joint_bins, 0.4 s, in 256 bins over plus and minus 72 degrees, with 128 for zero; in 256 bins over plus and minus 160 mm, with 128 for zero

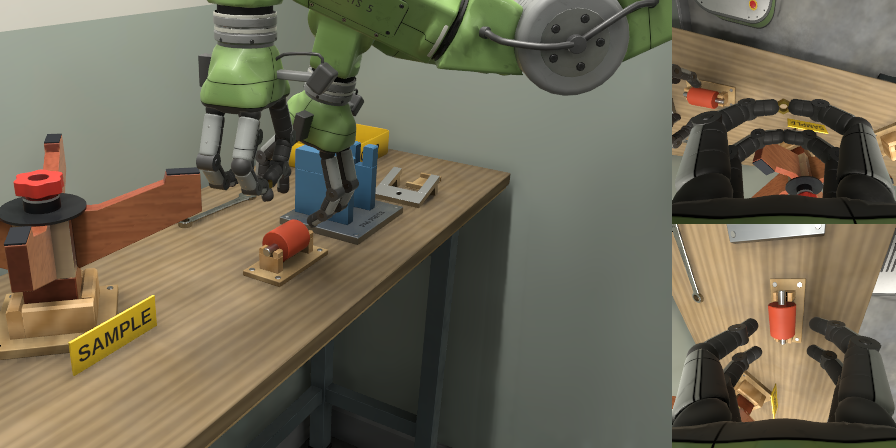R joints -51 5 46 50 132 112 14, 443 174 100, 26 0 -97, -97 1 -26, 56, tips 18 -36 147, 18 36 146, -18 36 146, -18 -36 146. L joints 27 -37 87 63 120 148 14, 390 353 181, 0 0 -100, -18 98 0, 8, tips 19 11 130, 18 -13 130, -18 -6 130, -18 6 129. Torso joints 779. Base. Camera -32 922 447, 45 -80 -39, -87 -50 3

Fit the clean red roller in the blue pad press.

129 131 123 126 131 122 132 115 128 128 128 128 128 128 128 128 128 128 128 128 128 128 128 128 128 128 128 0 128 128 128 128 128 128 128 128 128 128 128 128 128 128 128 128
